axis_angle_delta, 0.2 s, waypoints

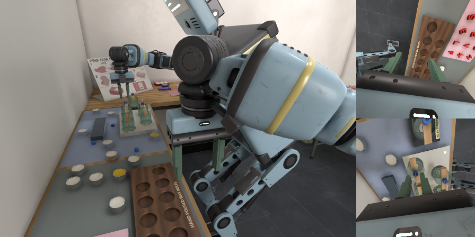R 464 -335 116, 0 0 -100, -100 0 0, 23. L 344 389 163, 0 0 -100, 100 -1 0, 70. Base. Camera 467 688 408, -25 -88 -40, -96 28 -2

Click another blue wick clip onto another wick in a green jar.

right position: 1.9 2.7 3.1; rotation: 0.01 0.00 -1.00 7.3; gripper: 2.3
left position: 0.0 0.0 0.0
base: 0.0 0.0 0.0
